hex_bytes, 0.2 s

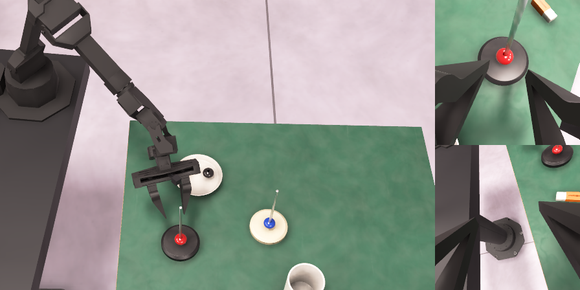R -167 1209 429, -7 63 77, 99 13 -2, 66. L -35 1312 710, 21 74 -64, -96 3 -28, 40. Camera 1395, 4 83 56, 100 -5 0

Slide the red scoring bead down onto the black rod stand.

8008008008008008000008017EB67C8038087F864C
